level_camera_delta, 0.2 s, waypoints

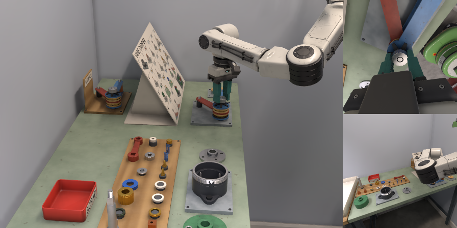R 177 650 1477, 0 100 0, 84 0 55, 32. Base. Camera 1603, 0 44 90, 100 0 0

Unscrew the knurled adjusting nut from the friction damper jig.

R500500500501439501469 B500500500
